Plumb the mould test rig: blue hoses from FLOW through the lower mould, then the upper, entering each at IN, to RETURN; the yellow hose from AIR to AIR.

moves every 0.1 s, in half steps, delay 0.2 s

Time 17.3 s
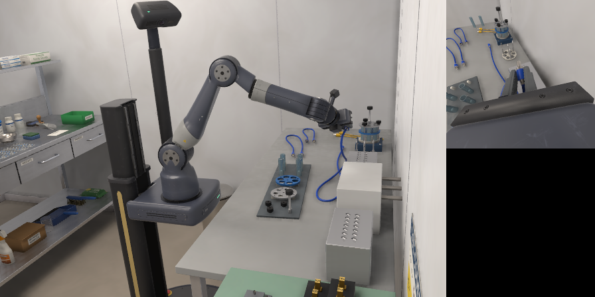C518 R608609620561547563579472445016e498544601

hold
hold
hold
hold
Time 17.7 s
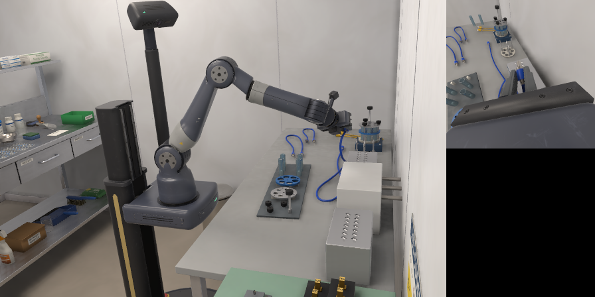C518 R606609616561547563579472445016e496544595

hold
R496498478500506500500
R495498452500510500500
R495496422503516500500
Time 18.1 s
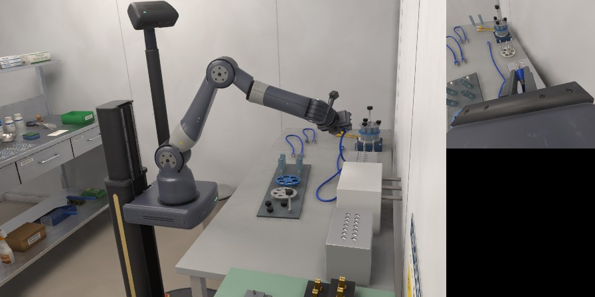C518 R606609616561547563579472445016e496544595

R494498403503522500500
R493498391501526499500
R493496391501526499500
R493496391501524499500
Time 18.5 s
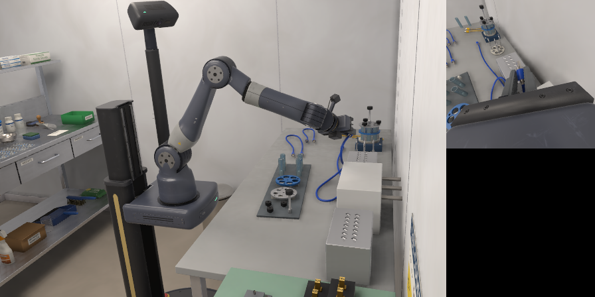C518 R605609598570546555570473434016e493544591

R493496388501526499500
R489498390500526497500
R483500390500526497500
R476504392501526499500
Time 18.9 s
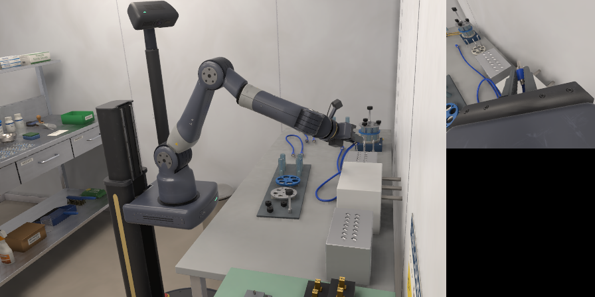C518 R604608574579545541556473422016e491543584

R469504394503526500500
R461506397503526500500
R454508402503528500500
R447510406503528503500
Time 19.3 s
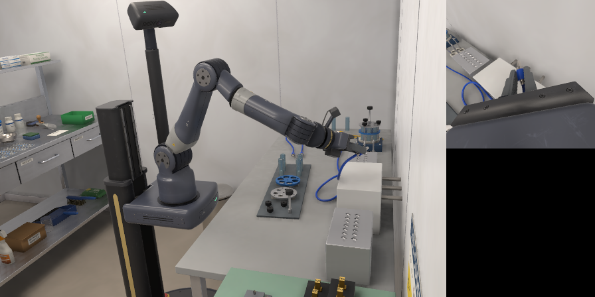C518 R599609550586544526539474412016e487544578

R442512409504528504500
R433516413504528504500
R431520419504528504500
R427526423507530504500
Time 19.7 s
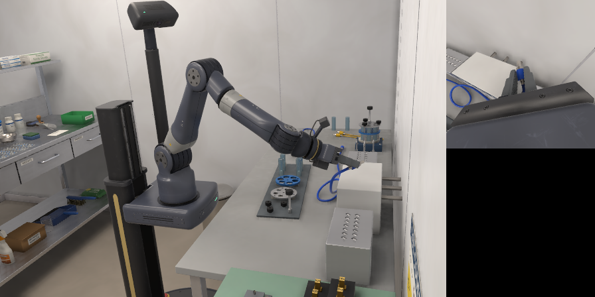C518 R587612530589545508520477405016e482542573

R426534427509530505500
R426544433507528507500
R426552439509528508500
R428562448513528509500
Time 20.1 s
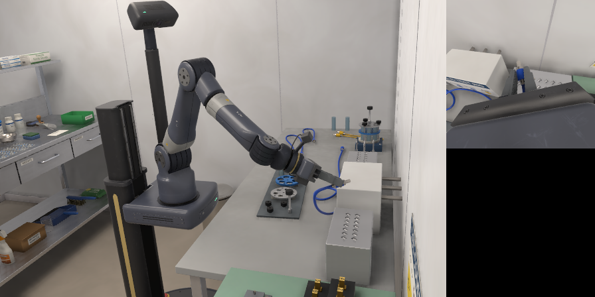C518 R571619513588548492500483401016e476541570

R430572458515526511500
R433580467513524512500
R435586474513524512500
R441584479513522512500
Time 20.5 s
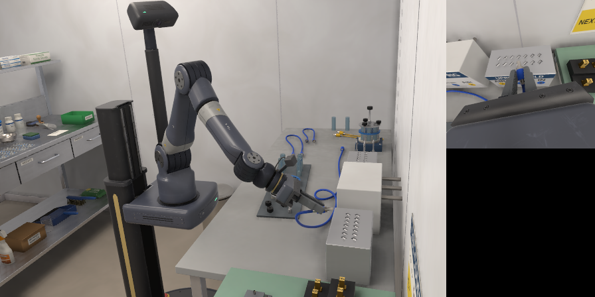C518 R556633502581555479481492402016e473543565

R448578480512518511500
R468564482507512507500
R484554482504508504500
R495542485
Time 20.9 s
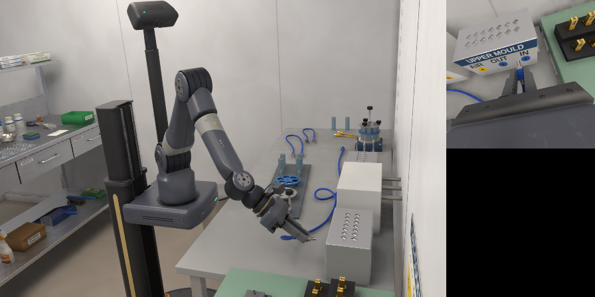C518 R544651497573563473467499406016e474547558

R501534487
R501520493
hold
hold
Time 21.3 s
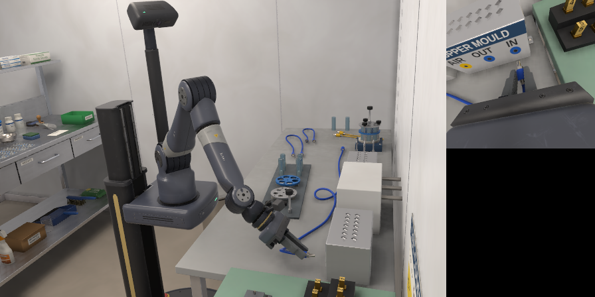C518 R543660494571565473464500407016e476553552

hold
hold
hold
R499496501
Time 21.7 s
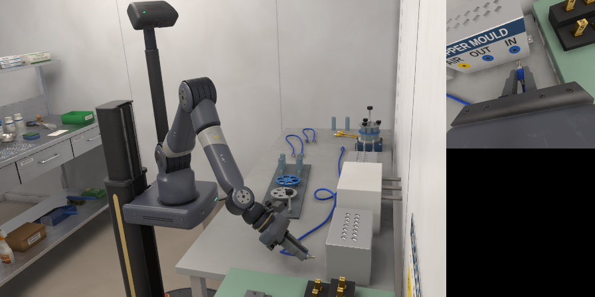C518 R543661494571564473464500407016e477554551

hold
hold
hold
hold
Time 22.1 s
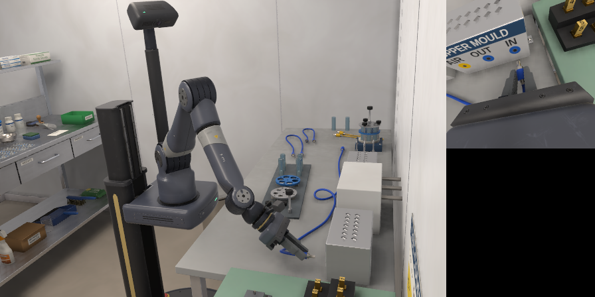C518 R543660494571564473464500407016e476553551

hold
hold
hold
hold
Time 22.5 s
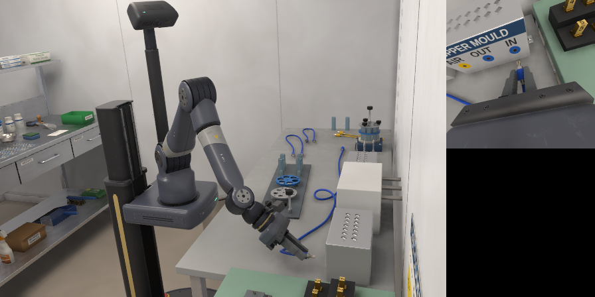C518 R543660494571564473464500407016e476553551

hold
R513498498
R527498494501500501500
R531498493
R528498493500500503500
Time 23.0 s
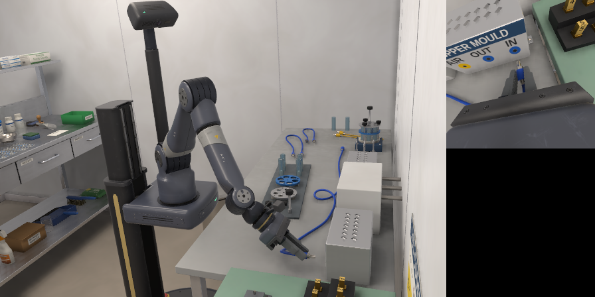C518 R544660494571564473464500407016e477554551

R522498493
R518498495
R515498495
R515498495
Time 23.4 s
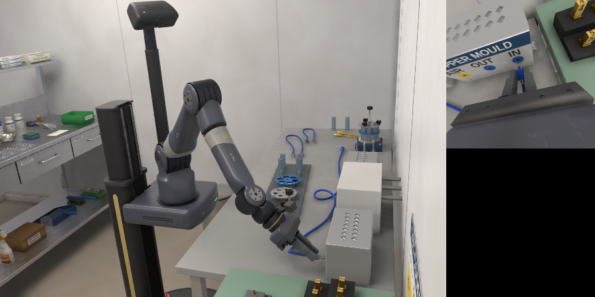C518 R551660492570566473464500407016e480556551

hold
hold
R515498495
R521498492498500496500
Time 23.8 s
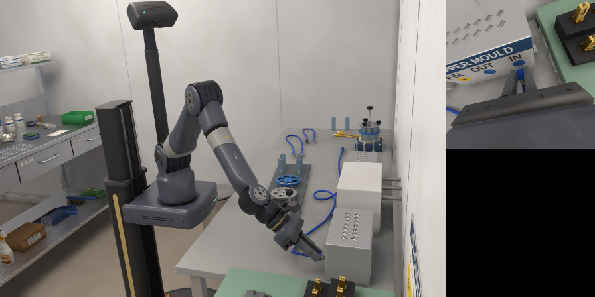C518 R552660491570566473464500407016e481556551

R524498492
R528498490
R535498488497500494500
R537498485
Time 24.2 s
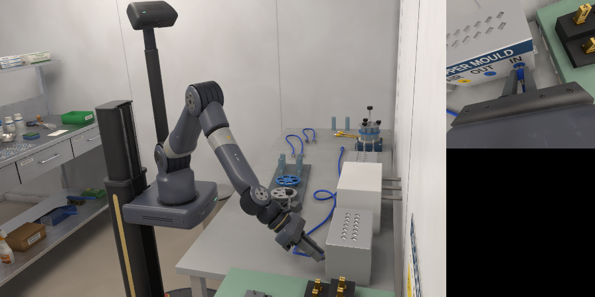C518 R554660491570566473464500407016e482557551

R536498487
R529498489
R521498492
R512498495498500496500
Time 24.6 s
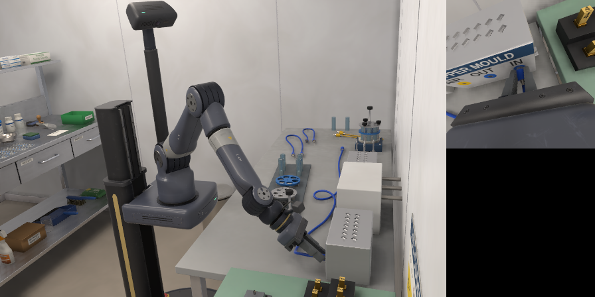C518 R555660490570566473464500407016e483558551

R503498500499500499500
R497498503
R496498504
hold
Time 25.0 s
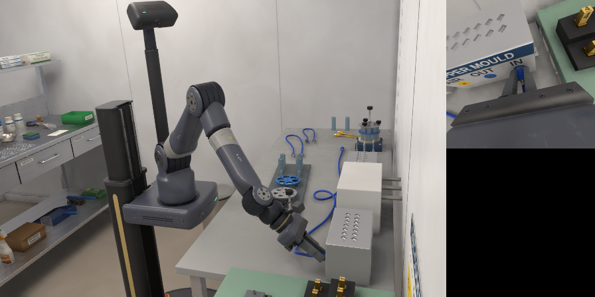C518 R555660490570566473464500407016e482557551

hold
R496498504500498500515
hold
hold
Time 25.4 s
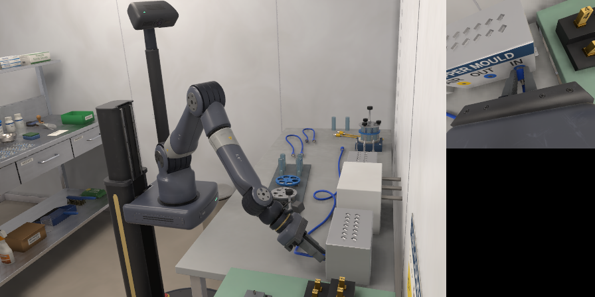C518 R555660490570565473464500407016e482557551

hold
R489490503
R475476510
R467456521
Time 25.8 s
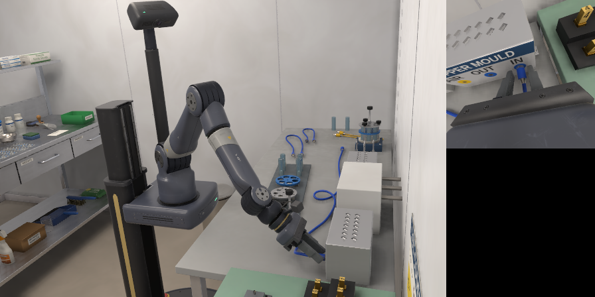C518 R554660491571566473465500406031e482557551

R471438538500496497500
R489436560500490497500
R513452581503484500500
R530468598504480501500
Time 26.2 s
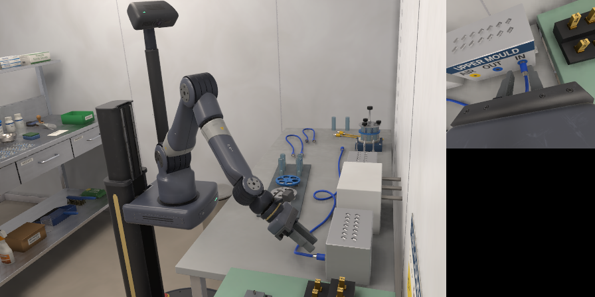C518 R549652495572565474466500406031e476549557

R537484606506478503500
R538492610506476503500
R538496610507476501500
R538498613509474502500
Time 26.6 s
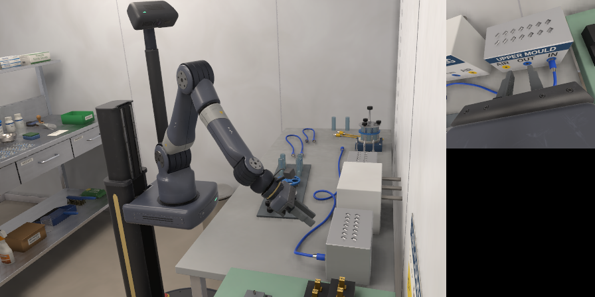C518 R554644515574566485479502402031e475542567

R538500610507474504500
R537500611506472503500
R537498609506472503500
R538498610504472501500
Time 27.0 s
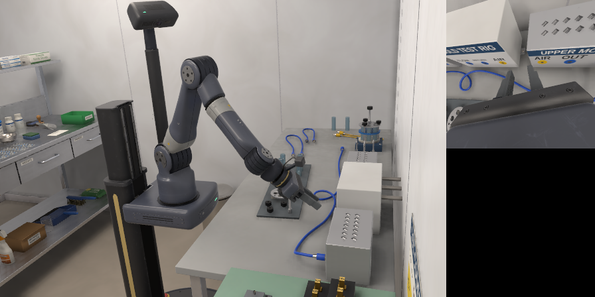C518 R563644539573568503497507400031e478540575

R538498610504472501500
R535500610503472503500
R537498609503472503500
R537498609503472500500
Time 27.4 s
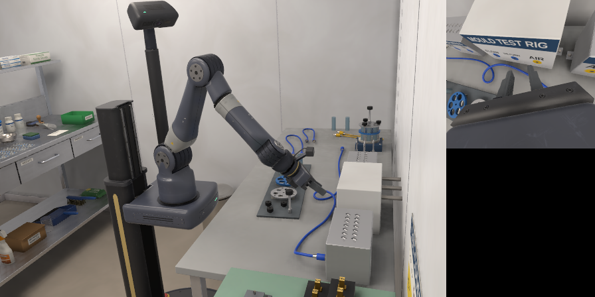C518 R571644564570569520518510402031e483540581

R535498607503472500500
R535500607501472501500
R537498606500472500500
R537498609501472499500
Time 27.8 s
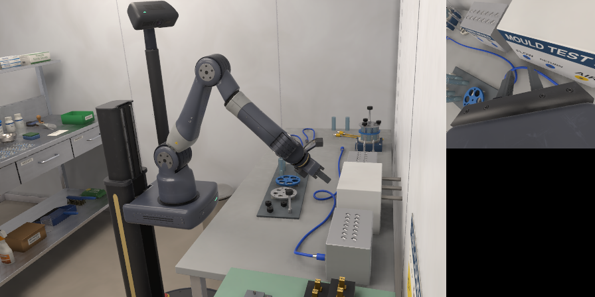C518 R579644587563569535538512408031e489541588

R535498607501472499500
R534498606500474497500
R535498604500474497500
R535498604501474496500
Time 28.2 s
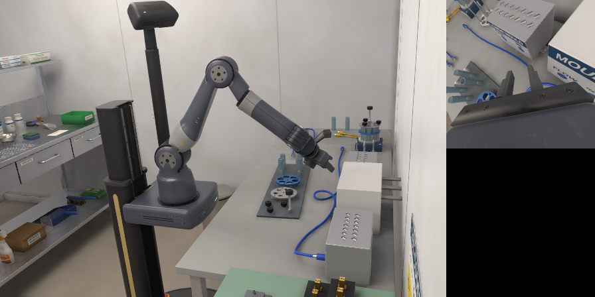C518 R588644611554569548557512418031e496545596

R535498607501476496500
R535498604500478494500
R535498604500476494500
R535498604500478494500
